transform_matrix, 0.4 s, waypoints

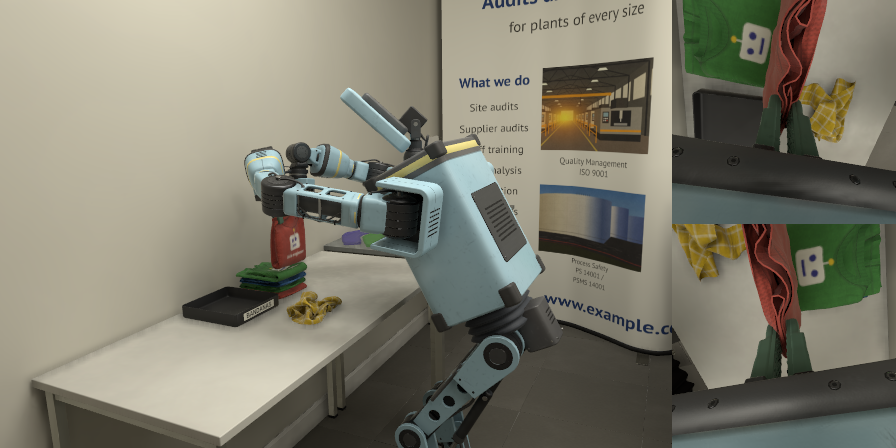R 580 -55 269, -4 18 -98, 100 -4 -4, 7. L 584 54 266, -7 -17 -98, -100 5 6, 8. Base. Camera -534 1587 616, 50 -85 -19, -87 -50 -4
right matrix: 0.051 0.998 -0.037 0.580 0.983 -0.044 0.177 -0.055 0.175 -0.045 -0.983 0.269; gripper: 0.007
left matrix: -0.042 -0.997 -0.070 0.584 -0.984 0.053 -0.168 0.054 0.171 0.062 -0.983 0.266; gripper: 0.008
base: 0.000 0.000 0.000

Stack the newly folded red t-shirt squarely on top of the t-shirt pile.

right matrix: 0.043 0.999 -0.014 0.667 0.983 -0.040 0.179 -0.058 0.178 -0.022 -0.984 0.172; gripper: 0.006
left matrix: -0.047 -0.997 -0.056 0.668 -0.983 0.056 -0.173 0.048 0.175 0.047 -0.983 0.168; gripper: 0.007
